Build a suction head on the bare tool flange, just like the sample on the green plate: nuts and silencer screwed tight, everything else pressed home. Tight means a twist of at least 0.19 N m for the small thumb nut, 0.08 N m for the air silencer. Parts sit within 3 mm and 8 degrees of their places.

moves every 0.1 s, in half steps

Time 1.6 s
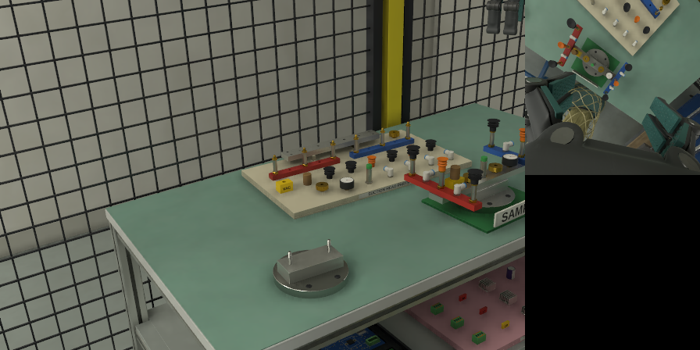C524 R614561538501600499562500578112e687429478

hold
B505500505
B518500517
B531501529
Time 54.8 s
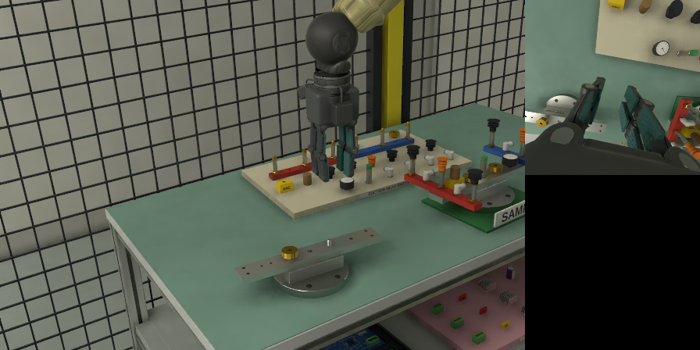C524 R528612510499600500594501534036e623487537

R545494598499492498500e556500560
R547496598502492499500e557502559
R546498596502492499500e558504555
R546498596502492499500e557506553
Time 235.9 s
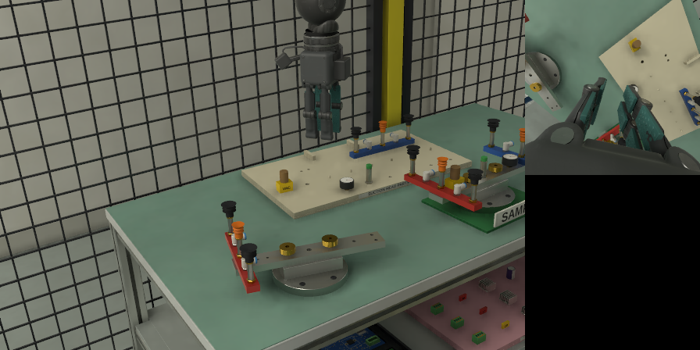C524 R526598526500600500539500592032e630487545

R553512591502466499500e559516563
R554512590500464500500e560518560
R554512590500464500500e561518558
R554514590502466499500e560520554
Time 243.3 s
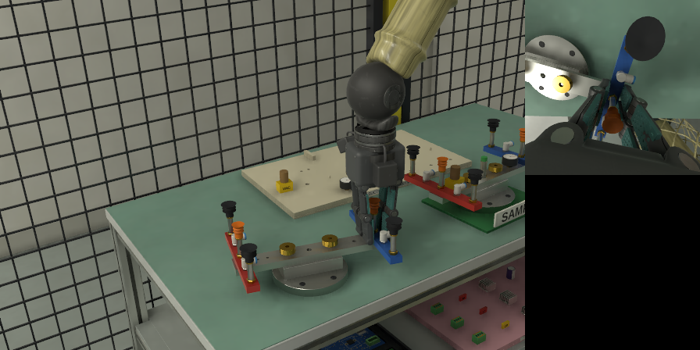C524 R541626473500600499597500525019e612478510

hold
R500504500
R500500500499500498514
R500500500499500498509
hold
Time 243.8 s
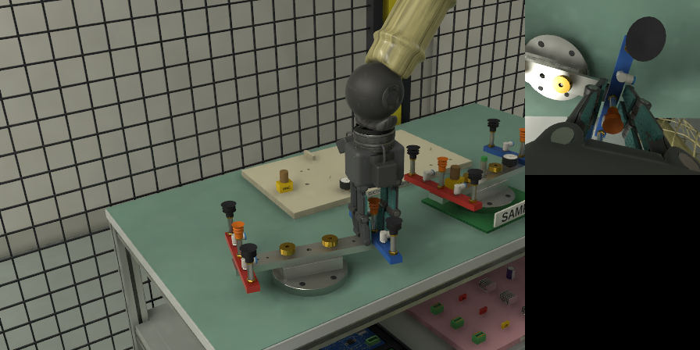C524 R541626473501600499597499525029e612478510

hold
R501496497
R499486498
R500470500e516486509
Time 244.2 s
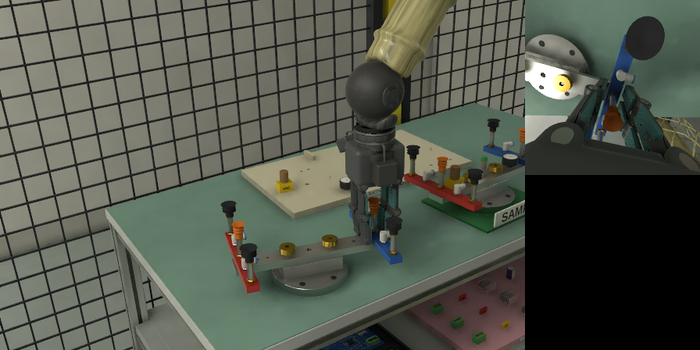C524 R541625473501600499597499525029e612477510

R500442500e528472513
R501422502e537460513
R500424504500498500500e538464515
R495438508500490500500e531478520
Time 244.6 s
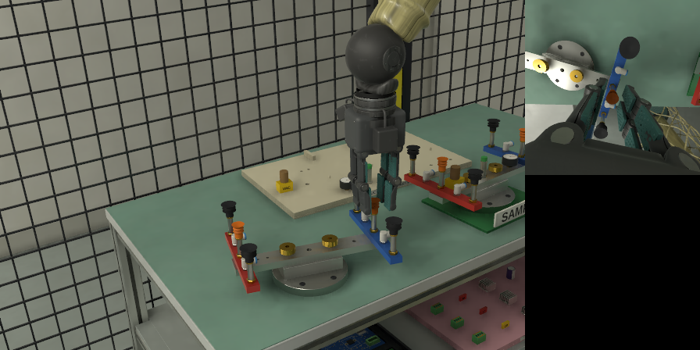C524 R541610474501600499597500526029e620470513

R480456536500472500500e524504544
R465470565500452500500e516530569
R458486585499440498500e510550580
R452496592500434500500e505560580
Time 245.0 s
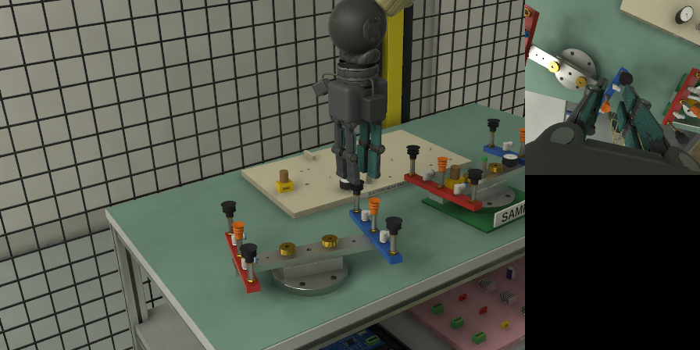C524 R535603486501600499583500555029e624475526

R450502592500432500500e502566572
R452506592502430499500e501568564
R453512594503430501500e498568556
R450514592501430502500e495568549
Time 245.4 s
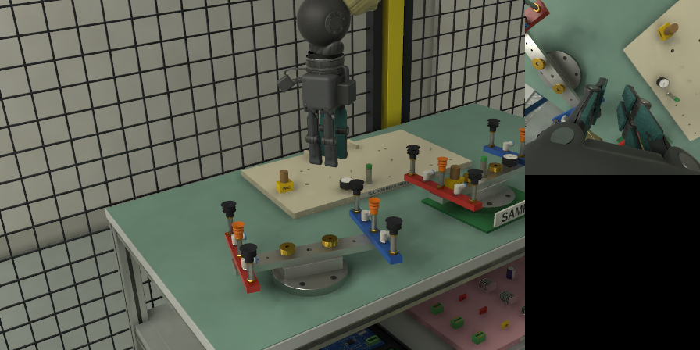C524 R524604506501600500544500590029e624490541

R452518592501432502500e494564539
R451522590503432501500e492568533
R451526590503432501500e489570528
R452528587501434502500e485570521
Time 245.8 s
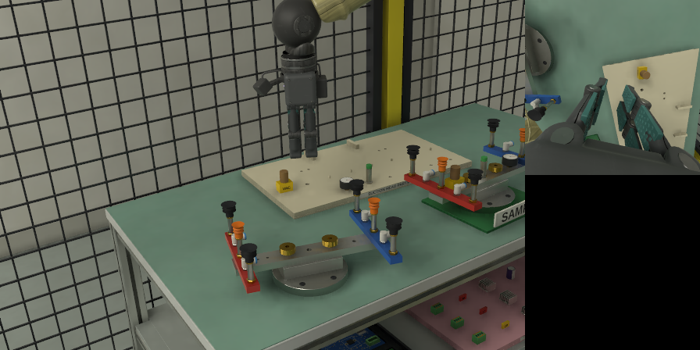C524 R513608527501600500494500600029e622505549

R456534579501440502500e484568515
R462538568503446501500
R474536544503464501500
R485528521501482502500
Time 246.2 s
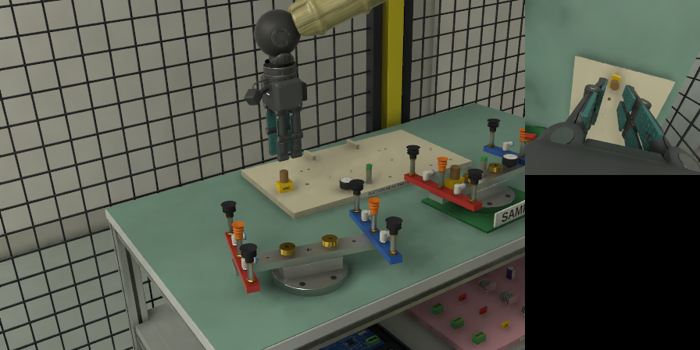C524 R506616542501600500457501590029e618518551

R494514507
hold
R499498498503500501500
hold
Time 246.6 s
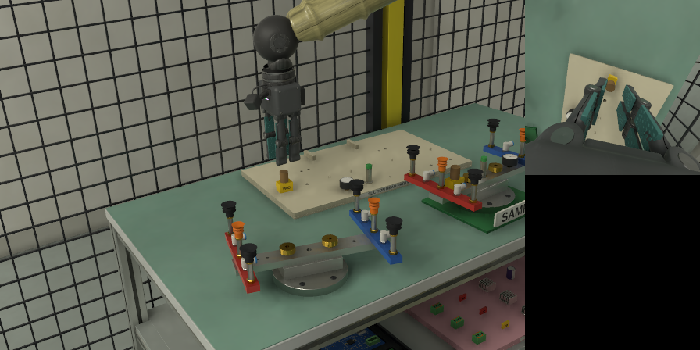C524 R505618543501600501455500589029e618520550

R500502496
R502510495498502501500
R502520495498504501500
R502530495500506500500
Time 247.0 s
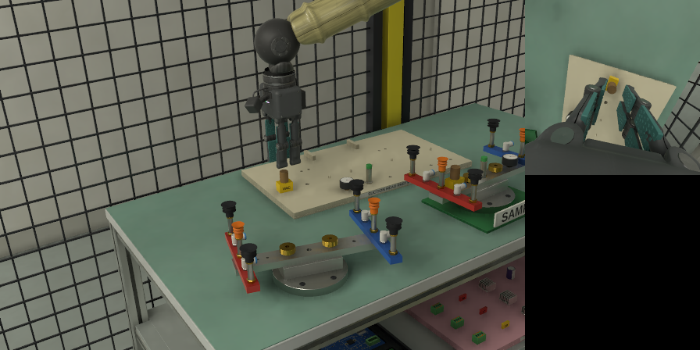C524 R505619542500600500456500590029e618521551

R502538495500506500500e494522502
R500546496e495530504
R500550500
R500542500
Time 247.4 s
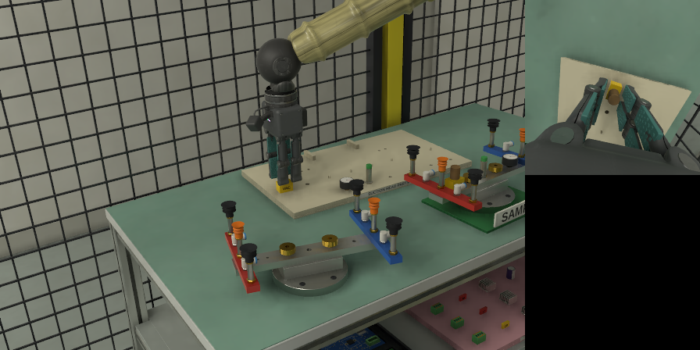C524 R505630541500600500458500591029e616526551

R499526498
R501512497
hold
R500500500
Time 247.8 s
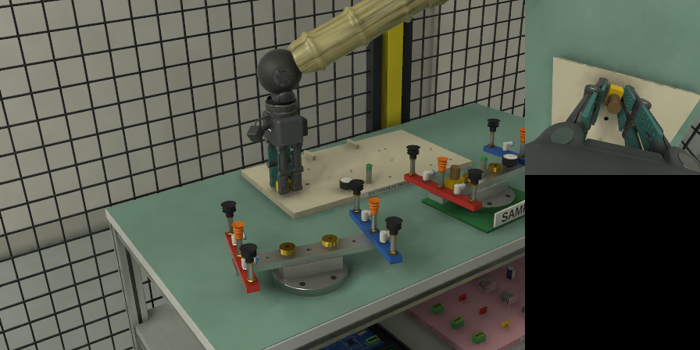C524 R505634541500600500458500591029e615528550

R500500500500500500471
hold
hold
hold
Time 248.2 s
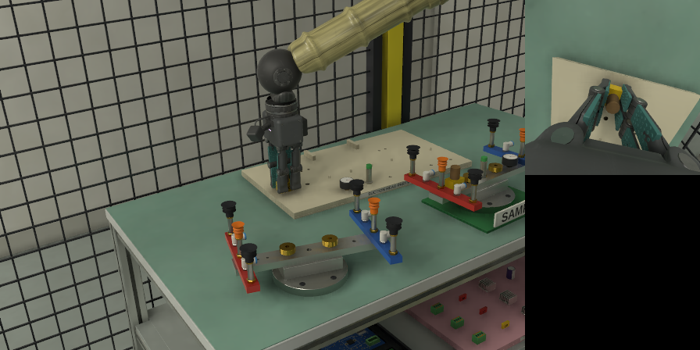C524 R505634541500600500458500591019e615528550

hold
hold
R499486498
R500472496
R499452481
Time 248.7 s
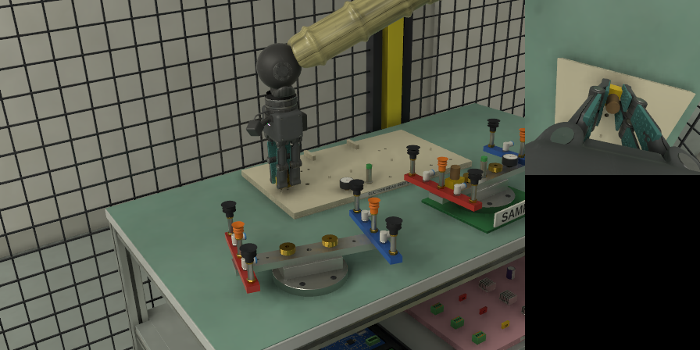C524 R505630541500600500458500591019e616526550

R496440461500502500500e503466492
R492442436500506500500
R491454416500506500500
R489462406500506500500
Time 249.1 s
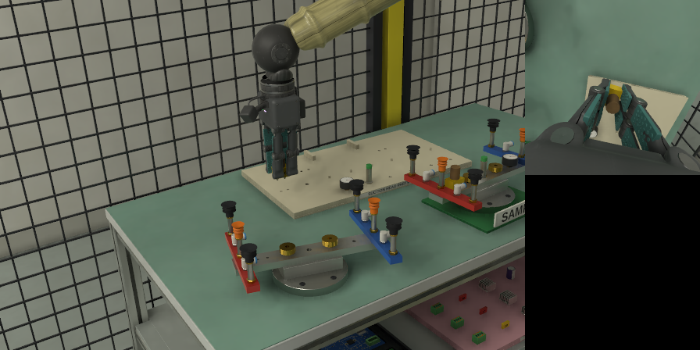C524 R504619528500600500461500592019e615518546

R489470401499506498500e477476462
R489476401499506498500e477482462
R489484399498506501500e476484460
R489488399498506501500e474484454
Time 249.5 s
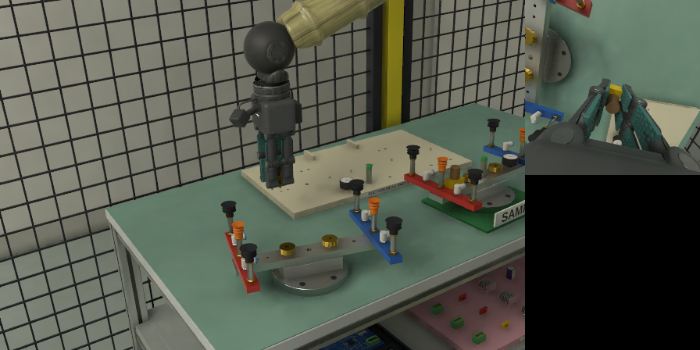C524 R501614504500600500466500594019e609512537

R490490397500506500500e470488451
R491492399500506500500
R489498399498506501500
R489506399498506501500
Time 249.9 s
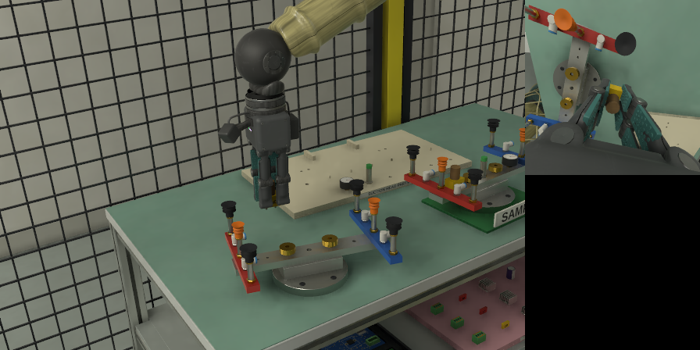C524 R499613484500600500470500595019e603510526

R489512401500506500500e467508444
R490522407500506500500e470516450
R491530422498506501500e471518453
R496532450e479518469
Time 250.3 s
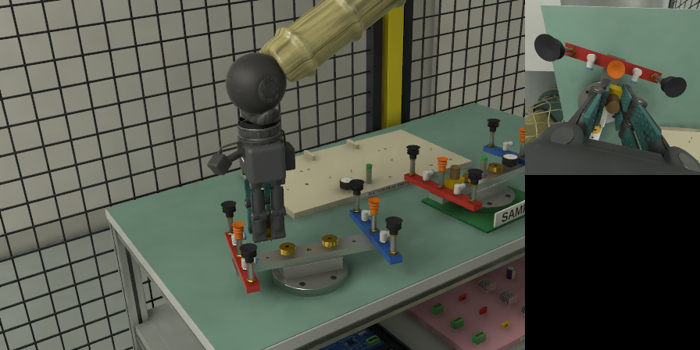C524 R497618463500600500475500597019e596512514

R498526479e489516487
R500514496500500500500e497508497
hold
hold
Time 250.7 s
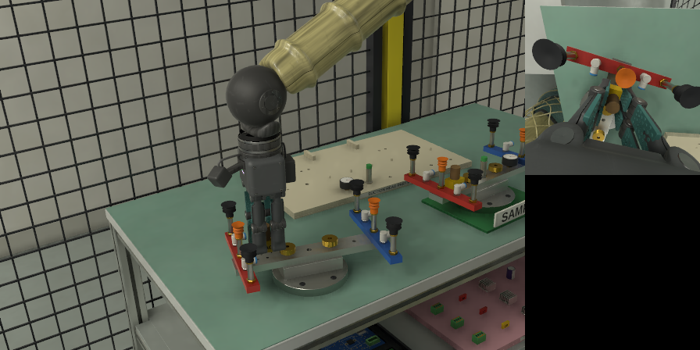C524 R497621462500600500475500597019e595514512

hold
R495502498
R489506498
R492512497
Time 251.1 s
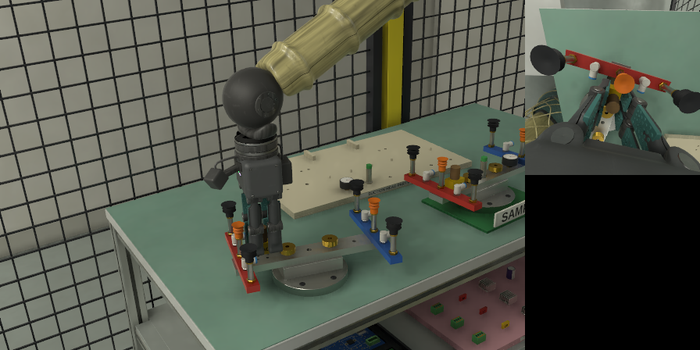C524 R496622462500600500475500597019e594516511

R497514499
R500512500
R500512500
R500516500
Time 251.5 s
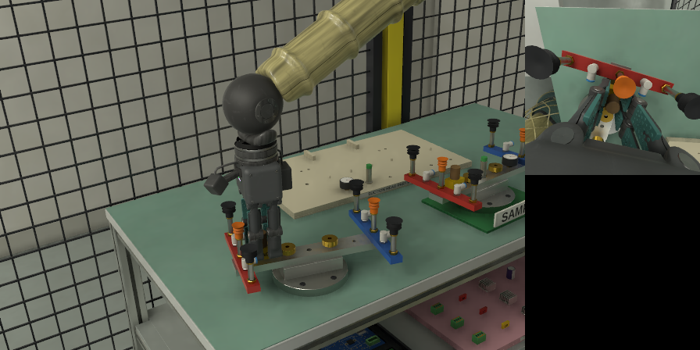C524 R495624461500600500475500597019e593517511

R500516500
R500514500
hold
hold
R500504500
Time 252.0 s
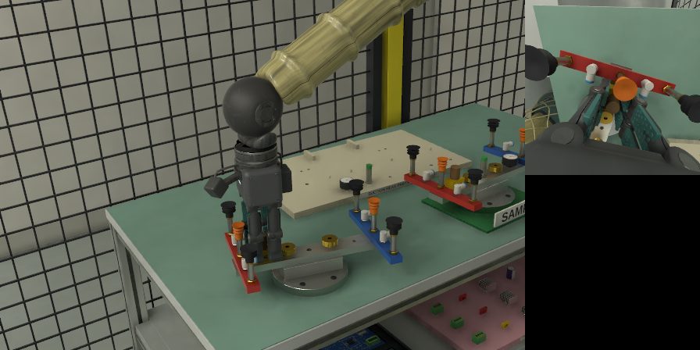C524 R495625461500600500475501597019e593518511

R500500500500500500514
R500500500500500500509
hold
hold
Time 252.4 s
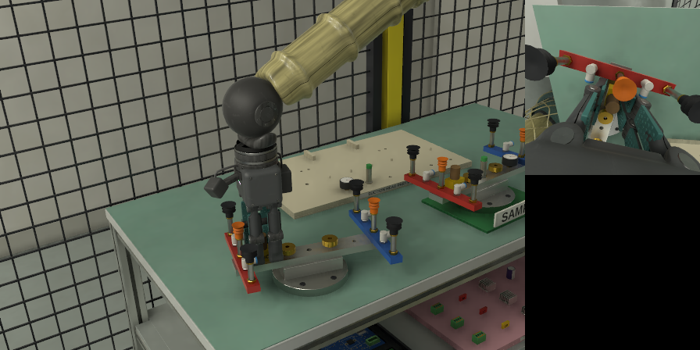C524 R495625462500600499475501597028e593517511

R500496500
R500486500
R500470500e507486506
R503450503e510476509
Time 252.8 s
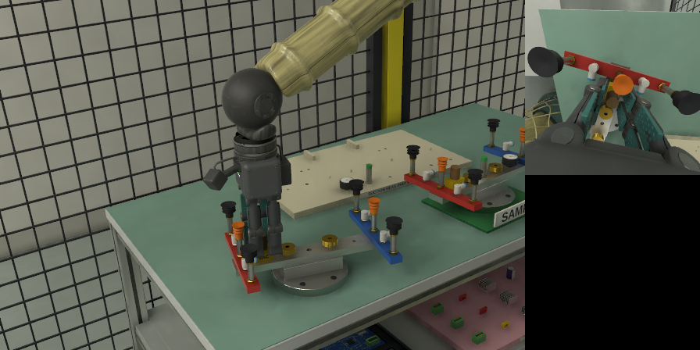C524 R495622462500600499475501597028e594516511

R506438510500500500512e516466513
R520442535500498500500e528460532
R534450560500494500500e540458553
R544464580500494500500e548466569
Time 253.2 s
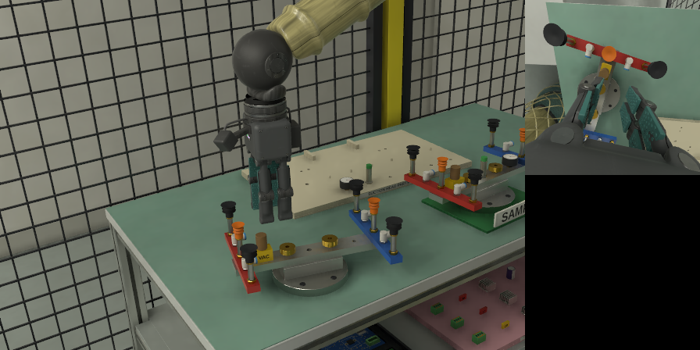C524 R499610469500600500473500596040e600507518

R547476589499494498500
R548488591499492498500
R548492591500492500500e553484570
R551496592502492499500e555490569
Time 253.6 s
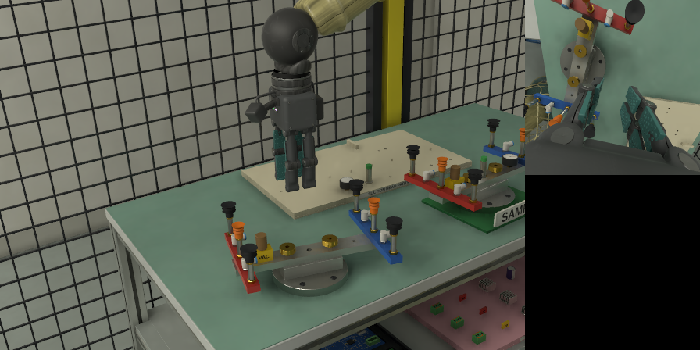C524 R510606488499600499468500595040e611502534

R551500594501492497500e553494565
R549504593499494498500e554496563
R548506591499494498500e556500560
R550510590501492497500e555504558
